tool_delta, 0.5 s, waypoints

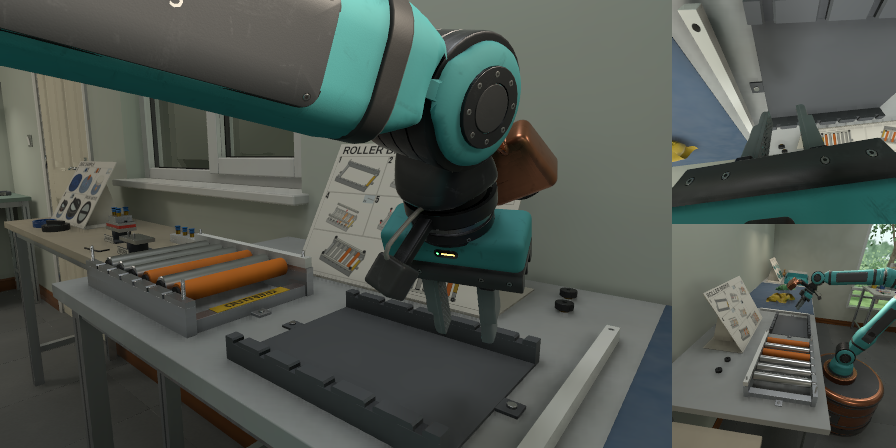R 121 161 393, 24 88 42, -86 -1 51, 32. Camera 248, 0 16 99, 100 1 0

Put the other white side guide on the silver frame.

R538428505512500519500
